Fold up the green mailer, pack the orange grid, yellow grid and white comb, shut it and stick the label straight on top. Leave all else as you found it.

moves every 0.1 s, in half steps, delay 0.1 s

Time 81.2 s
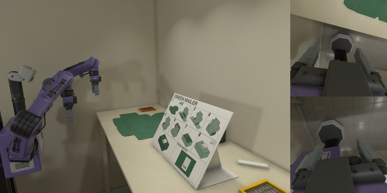C511 R396581511500600500540500409094e385558435 L408564608500600500541500409094e332544603

hold
R500498500 L500498500
R500492500e500492500 L500492500e500492500
R500482500e500482500 L500482500e500482500
R500472500e500470500 L500472500e500470500
R500462500e500462500 L500462500e500460500
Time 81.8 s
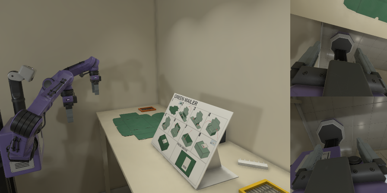C511 R396579511500600500540500409094e385557435 L408563608500600500541500409094e332543603

R498452500e500454500 L500452500e500454500
R500442500e498446502 L500442500e504450497
R500434500e496442503 L500434500e507450496
R500436500e498442502 L500436500e505448497
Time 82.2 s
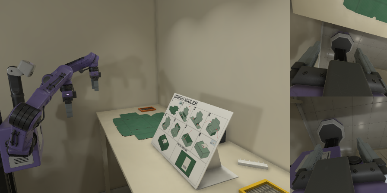C511 R396572511500600500541500409094e385550435 L408555608500600500541500409094e332536603

R500440500e498444500 L500438500e504446499
R500444500e500444500 L500444500e500444500
R500442500e500444500 L500442500e500444500
R500442500e500444500 L500442500e500444500
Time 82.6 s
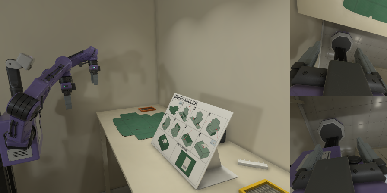C511 R396561511500600500540500409094e385540435 L408544608500600500541500409094e333527602

R500442500e500444500 L498442500e500444500
R500442500e500444500 L500444500e500444500
R500442500e500444500 L500442500e500444498
R500442500e498442500 L500442500e500444498
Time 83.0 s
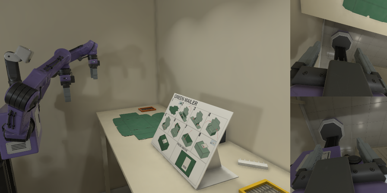C511 R396551511500600500540500408094e385530435 L408535608500600500541500409094e333517602

R500444500e498444500 L500444500e498442500
R498444500e500444500 L500444500e498444500
R498444500e500446500 L498444500e500446500
R500446500e500446500 L498446500e500446500
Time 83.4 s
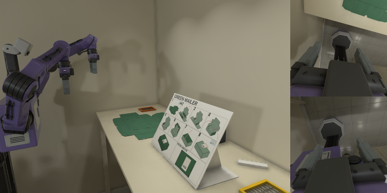C511 R396542511500600500540500409094e385520435 L408525608500600500541500409094e333507602

R500446500e500446500 L500446500e500446500
R500444500e500446500 L500444500e500446500
R500444500e500446500 L500444500e500446500
R500444500e500446500 L500446500e500446500
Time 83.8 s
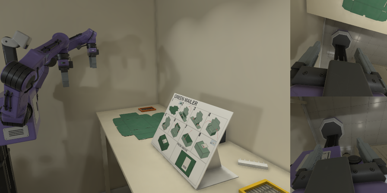C511 R396532511500600500540500409094e385511435 L408516608500600500541500409094e333498602

R500446500e500446498 L500448500e498446500
R500446500e500446498 L500446500e500446500
R500446500e500446498 L500446500e500446500
R500444500e500446500 L500444500e500446500
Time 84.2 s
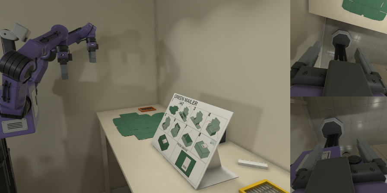C511 R396523511500600500540500409094e385502435 L408506608500600500541500409094e333488602

R500446500e500446498 L500446500e500444500
R500444500e500446500 L500444500e500446500
R500448500e500446498 L498446500e498444500
R500452500e502448498 L498452500e495444503
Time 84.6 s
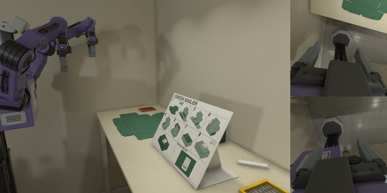C511 R396514511500600500540500409094e385492435 L408497608500600500541500409094e333479602

R500462500e503456495 L498462500e491446504
R500472500e502468498 L500472500e495460503
R500484500e502480498 L500482500e498478500
R500492500
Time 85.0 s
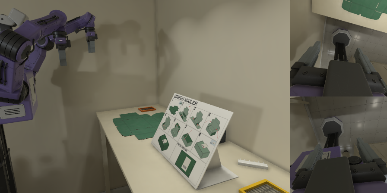C511 R396507511500600500540500409094e385484435 L408490608500600500541500409094e332470603

hold
hold
hold
B500500497
B500500488
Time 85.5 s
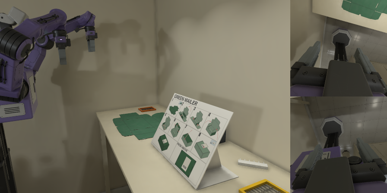C511 R396506511500600500540500409094e385483435 L408489608500600500541500409094e332469603

B500500475
R499500496 L501500496 B500500461
L503500493 B500500450
B500500440
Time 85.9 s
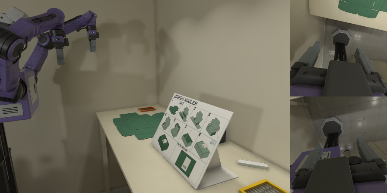C511 R395506506500600500534500406094e379483430 L414489601500600500534500406094e337469601

R499498496 B500500433
L500498498 B500500428
B500500425
B500500424
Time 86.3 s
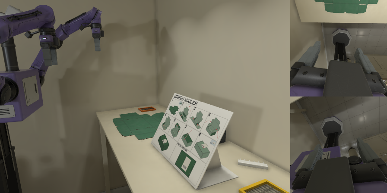C511 R390506488500600500515500401094e359483417 L427489578500600500515500401094e352469593

B500500425
B500500430
B500500437
B500500445
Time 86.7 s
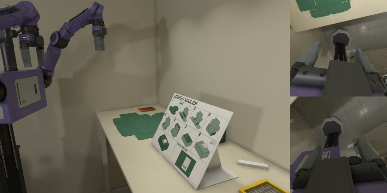C511 R380506471500600500493500400094e334483408 L436489550500600500493500400094e366469581

B500500456
L501500504 B500500468
L501500504 B500500481
L501500506 B501500493
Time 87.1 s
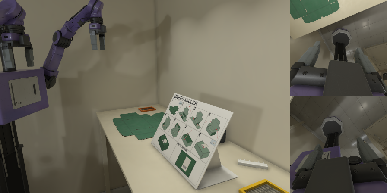C511 R371506461500600500479500402094e318483406 L438489532500600500480500402094e374469573

R503500504 B508500499
B520500501
B532500500
B543500500
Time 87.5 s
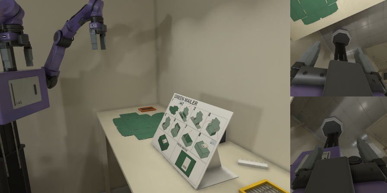C511 R373505460501600500478500402094e320483405 L440488531501600500478500402094e378469571

B552500500
B558500499
B563500499
B565500499
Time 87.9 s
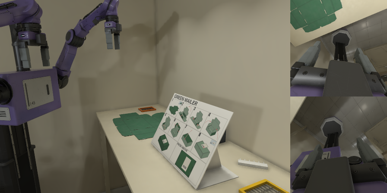C511 R396506455500600500478500402094e341483400 L463489525500600500478500402094e399469566

B564500499
B561500499
B556500499
B548500499
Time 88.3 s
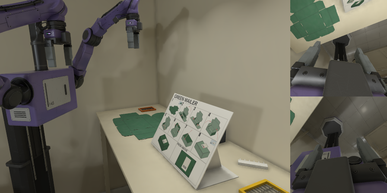C511 R422506449500600500478500403094e368483394 L490489519500600500478500402094e426469560

B538500499
B527500500
B514500500
B504500503
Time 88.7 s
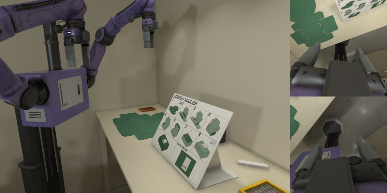C511 R440506445500600500478500403094e384483390 L508490514499600500478500403094e443469556

B500500511
B499500524
L501500504 B499500537
B500500548
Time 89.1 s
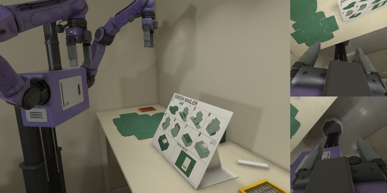C511 R441505446500600500481500402094e389483390 L506489518500600500481500402094e442469558

R507500505 L505502507 B501500557
B500500565
B500500571
B500500575
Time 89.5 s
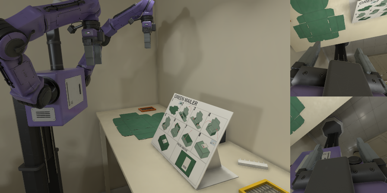C511 R452506458500600500497500400094e408483394 L504489541500600500497500400094e433469569

B500500577
B500500577
B500500575
B500500571
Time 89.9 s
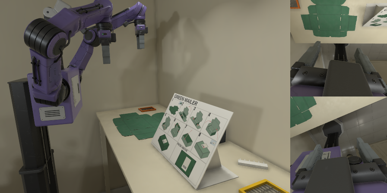C511 R460506477500600500520500402094e433483404 L493489569500600500520500402094e417469580

B500500564
B500500556
B500500547
B500500537
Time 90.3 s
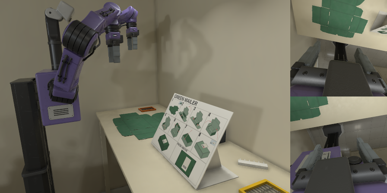C511 R465505494500600500539500408094e452483418 L479489591500600500539500408094e403469587

B500500524
L502500498 B500500511
R499500496 L501500496
hold
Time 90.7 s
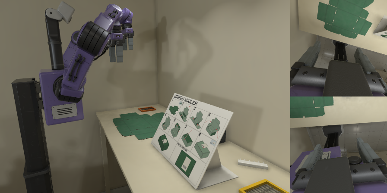C511 R466506501500600500546500411094e459483424 L472489599500600500546500411094e396469589

hold
hold
hold
hold
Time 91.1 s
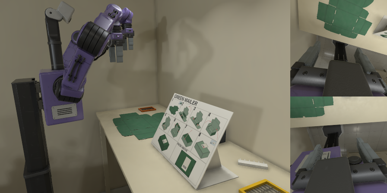C511 R465506501500600500546500411094e459483424 L472489598500600500546500411094e396469588

L501504504
L503520514498498502500
L507546533497496505500e504512532
L511580557494494509500e507522554
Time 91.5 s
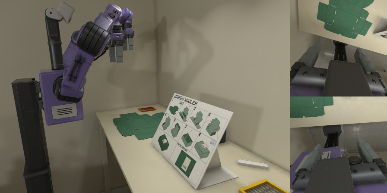C511 R465506501500600500546500411094e459483424 L472490599500600500546500411094e396469589

L514616579492494512500e509534574
L513650595494494511500e506544589
L510678602496498511500e500560602
L502698602498502509500e495570609
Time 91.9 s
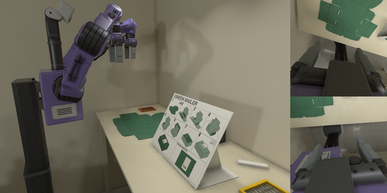C511 R465506501500600500546500411094e459483424 L474507610494600496549500413094e398474600

L495710595499506504500e487580611
L487712586502510498500e478586606
L482704575503514493500e471590598
L480686561506518489500e464588585
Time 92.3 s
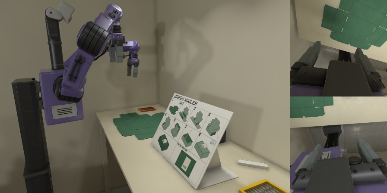C511 R466506501500600500546500411094e459483424 L474542627489599495547500412094e397487618

L479662547505520487500e462582573
L480632535505518485500e461570559
L484600524505516487500e466556544
L489568515504512489500
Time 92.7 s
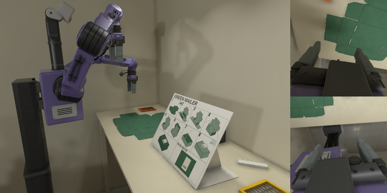C511 R465505501500600500546500411094e459483424 L471571636495600498538500407094e391501631

L495538507
hold
hold
hold
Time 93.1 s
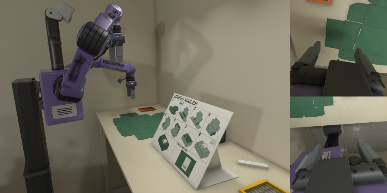C511 R465506501500600500546500411094e459483424 L469580638500600500533500406094e388506634

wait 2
R500500500
R507504503500502498500
R520510508500506492500
R536516515501510485500
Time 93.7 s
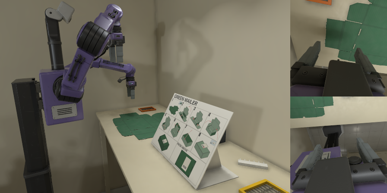C511 R466506501501600500545500411094e459483424 L469580638500600500533500406094e388506634

R552524524502514479500
R567530531501518475500
R583536538504522469500
R597540546507524462500
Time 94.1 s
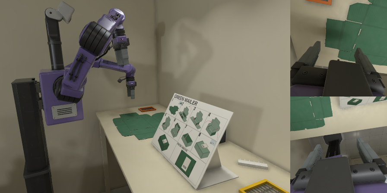C511 R475510505513599500537495407094e461483426 L469580638500600500533500406094e388506634

R609544556511526455500e533508530
R615546565516524450500
R618546578522522447500
R616546591528516445500
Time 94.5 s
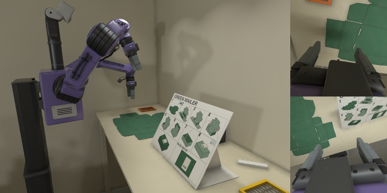C511 R493517515537593502521494403094e466484431 L469580638500600500533500406094e388506634

R609548605536510446500
R594550622544500446500 L498500500
R573552638552490453500
R541556655557478460500e545538550
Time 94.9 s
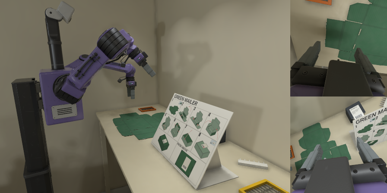C511 R511526533564575517516508402094e473487439 L469580638500600500533500406094e388506635

R507564666562466471500e545542552
R467572670566456485500e543548551
R435574666567446499500e542554547
R416566649566442511500e536554540
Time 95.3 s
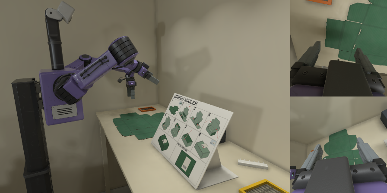C511 R512537561568553551536537414094e480493448 L469580638500600500533500406094e387506635

R413548626561440520500e528546529
R416530600553440528500e520536518
R420518577544440534500e514526507
R419518555530438539500e509520506
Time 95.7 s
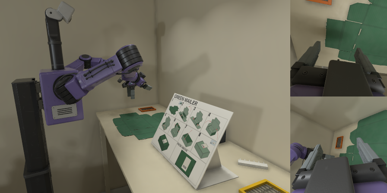C511 R499544582540535585553567448094e485501455 L469580638500600500533500406094e388506635

R416532531512438540500e507516505
R418554506494440542500e507514503
R421578481476444542500e505512505
R433596458461450538500e505512505
